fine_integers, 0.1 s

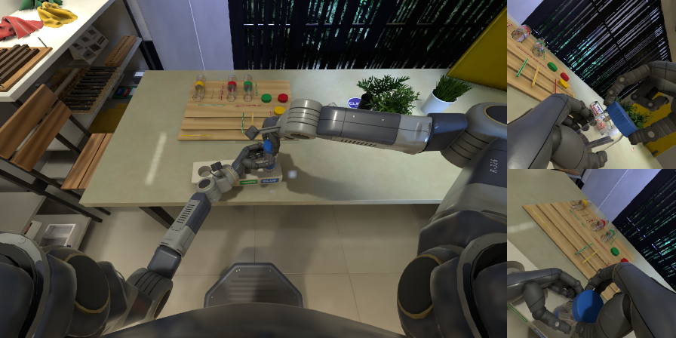R 505 -57 180, 0 0 -100, 96 27 0, 43, tips 15 16 124, 25 74 125, 6 75 125, -10 40 59, -21 39 54. L 507 -57 121, 6 -100 -1, -100 -6 -4, 40, tips 16 -18 124, 22 -73 125, 5 -73 125, -12 -74 121, -28 -88 110. Base. Head 0 57. Camera 103 -1 667, 54 0 -84, 0 -100 0
50503,-5684,18016,-18989,-24982,-28,4313,1466,1623,12444,2469,7356,12529,633,7517,12544,-957,3998,5940,-2096,3942,5402,50659,-5742,12059,12453,-12098,12791,3993,1571,-1820,12439,2153,-7300,12509,469,-7326,12520,-1199,-7379,12139,-2755,-8764,10972,0,0,0,-5,9994

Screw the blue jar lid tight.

50544,-5621,18010,-23619,-20696,31,2817,1869,5524,11147,2164,5508,12079,555,5364,11795,-963,4056,5762,-2094,4041,5205,50752,-5634,11882,12512,-12094,12799,2510,1555,-5522,11239,2060,-5200,11919,399,-6315,12233,-1177,-6811,12035,-2768,-8867,10972,7,1,-1,-6,9969
